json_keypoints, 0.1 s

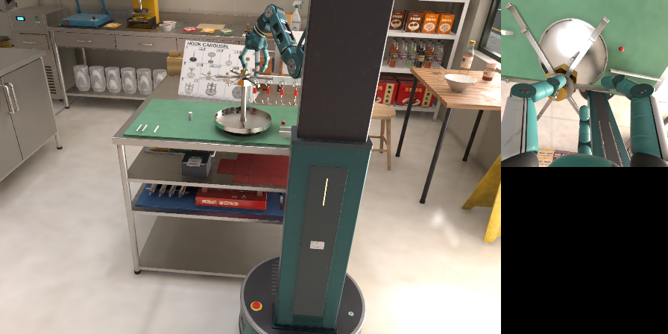R 444 265 1078, 1 1 -100, -33 -94 -1, 62, tips 0 -42 153, 33 19 152, -33 19 152. Base. Camera -1245 185 1558, 87 4 -49, 7 -100 4
{"arm": {"points": [443.3, 264.0, 1198.0, 457.9, 303.4, 1078.3, 430.3, 225.7, 1077.7], "thumb": [0.0, -42.0, 153.1], "index": [33.2, 19.2, 152.0], "middle": [-33.1, 19.1, 152.2]}, "base": [0.0, 0.0, 0.000]}

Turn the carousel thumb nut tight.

{"arm": {"points": [430.0, 255.1, 1197.9, 443.1, 292.0, 1078.0, 417.6, 218.6, 1077.8], "thumb": [0.0, -35.3, 151.7], "index": [33.1, 19.5, 151.9], "middle": [-33.2, 19.1, 152.1]}, "base": [0.1, 0.0, 0.000]}
